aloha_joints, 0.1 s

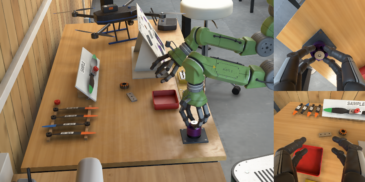R joints 5 -29 45 94 22 -69 105, 577 -232 123, 79 -3 -62, -3 -100 0, 71, tips 18 -43 147, 18 43 147, -18 43 147, -18 -43 147. L joints -10 8 39 63 55 -142 -171, 544 115 65, 0 0 -100, 55 -84 0, 21, tips 18 18 147, 18 -18 147, -18 -18 147, -18 18 147. Torso joints 638. Base. Camera 1106 1453 994, -22 -85 -48, -96 27 -4
[-0.176, 0.137, 0.677, 1.100, 0.962, -2.471, -2.993, 0.16, 0.018, 0.018, 0.147, 0.018, -0.018, 0.147, -0.018, -0.018, 0.147, -0.018, 0.018, 0.147, 0.094, -0.499, 0.783, 1.647, 0.387, -1.204, 1.838, 0.56, 0.018, -0.043, 0.147, 0.018, 0.043, 0.147, -0.018, 0.043, 0.147, -0.018, -0.043, 0.147, 0.638, 0.000, 0.000, 0.000]

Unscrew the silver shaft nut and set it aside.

[-0.176, 0.137, 0.677, 1.101, 0.961, -2.470, -2.993, 0.09, 0.018, 0.013, 0.147, 0.018, -0.013, 0.147, -0.018, -0.013, 0.147, -0.018, 0.013, 0.147, 0.094, -0.499, 0.783, 1.647, 0.387, -1.204, 1.838, 0.57, 0.018, -0.043, 0.147, 0.018, 0.044, 0.147, -0.018, 0.044, 0.147, -0.018, -0.044, 0.147, 0.638, 0.000, 0.000, 0.000]
